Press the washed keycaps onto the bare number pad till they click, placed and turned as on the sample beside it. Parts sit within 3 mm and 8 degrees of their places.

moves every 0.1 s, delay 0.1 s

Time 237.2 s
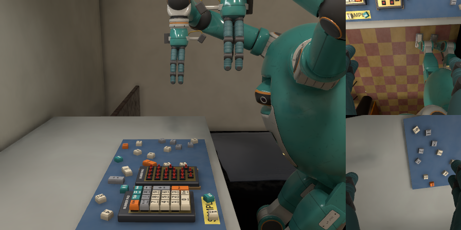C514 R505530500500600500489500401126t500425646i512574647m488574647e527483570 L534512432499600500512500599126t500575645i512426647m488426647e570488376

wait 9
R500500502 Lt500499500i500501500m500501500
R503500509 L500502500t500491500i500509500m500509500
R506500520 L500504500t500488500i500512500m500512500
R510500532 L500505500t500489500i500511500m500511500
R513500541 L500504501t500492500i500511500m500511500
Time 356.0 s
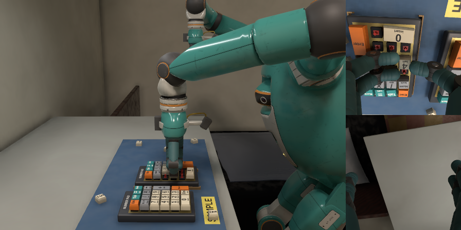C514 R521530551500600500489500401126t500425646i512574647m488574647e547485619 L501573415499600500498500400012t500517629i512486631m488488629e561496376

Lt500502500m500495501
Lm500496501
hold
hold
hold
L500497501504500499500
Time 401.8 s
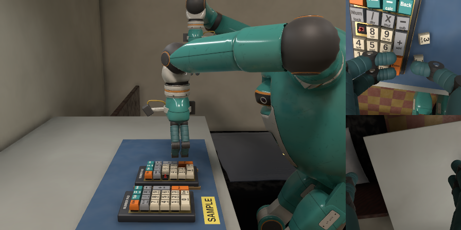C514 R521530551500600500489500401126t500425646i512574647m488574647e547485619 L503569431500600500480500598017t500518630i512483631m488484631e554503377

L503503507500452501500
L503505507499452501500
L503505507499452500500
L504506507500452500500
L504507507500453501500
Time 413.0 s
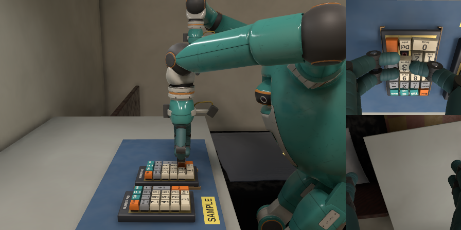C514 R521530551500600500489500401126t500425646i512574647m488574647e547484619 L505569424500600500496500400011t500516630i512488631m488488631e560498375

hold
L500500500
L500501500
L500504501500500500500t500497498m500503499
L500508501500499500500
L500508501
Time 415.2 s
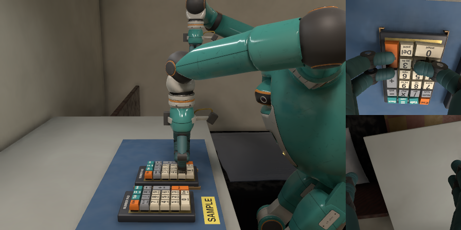C514 R521530551500600500489500401126t500425646i512574647m488574647e547484619 L505572425500600502498502400023t500521629i512481631m488481631e560499375

L500494521517500499500t500499500i500501499m500500499
L500495520519500499500m500501499
L500497514519500500500
L500502506512499500500
L500508501
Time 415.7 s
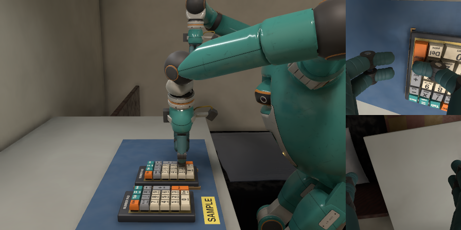C514 R521530551500600500489500401126t500425646i512574647m488574647e547484619 L505570434501595532498532405022t500520629i512481631m488481631e565496375

L500512499
L501517498
L501517499t500502502
L501515501502501499500t500504504
Lt500506505
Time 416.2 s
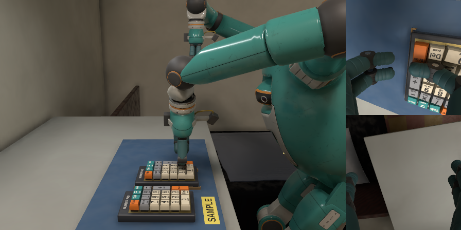C514 R522530551500600500489500401126t500425646i512574647m488574647e547484619 L505571433499594533499533406017t500515625i512481631m488481631e565496374

Lt500507506
L501512502t500508507
L500501502t500509507
L501488501503501498500t500513507i500497500m500497500
L504473497498500499500t500521503i500489500m500489500
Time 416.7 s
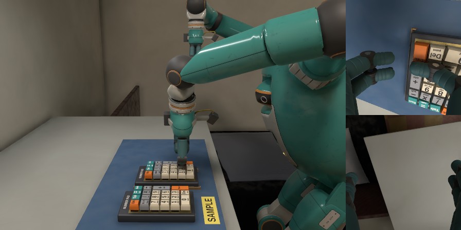C514 R522530551500600500489500401126t500425646i512574647m488574647e547485619 L505571434500594533499533406019t500518629i512481631m488481631e565496375

L508461495492500501500t500518503i500481508m500481508
L514459491484500501500t500515510i500480515m500480515
L517461487480500500500t500520512i500478513m500478513
L519465484482500500500t500523509i500474508m500474508
L521468483486500500500t500526504i500472503m500472503e513492500
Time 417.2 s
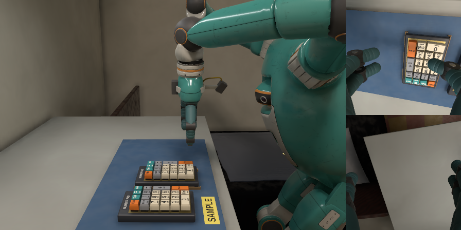C514 R521530551500600500489500401126t500425646i512574647m488574647e547484619 L511552429499599513499513401072t500546642i512457644m488457644e570489375

L521472483492500499500t500519501i500478501m500477501e521490500
L520474483t500512499i500487499m500487499
L516481486t500505499
L510488491
L505495495
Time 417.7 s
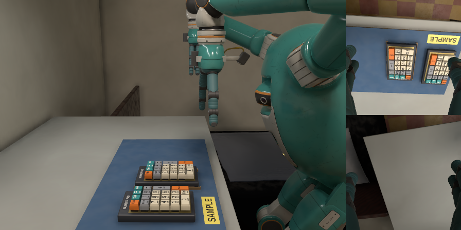C514 R521530551500600500489500401126t500425646i512574647m488574647e547485619 L522538420499600500499500400126t500574646i512427647m488427647e582482376

hold
hold
hold
L500500500
hold
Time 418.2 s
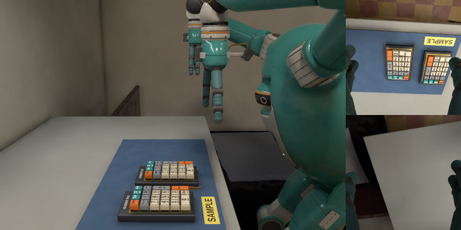C514 R521530551500600500489500401126t500425646i512574647m488574647e547485619 L523536419500600500499500400126t500575645i512426646m488426647e584481376

hold
hold
hold
hold
hold
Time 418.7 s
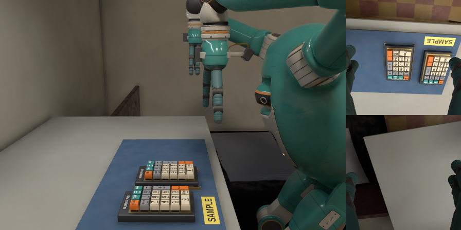C514 R521530551500600500489500401126t500425646i512574647m488574647e547485619 L523536419500600500499500400126t500575645i512426646m488426646e584481376

done
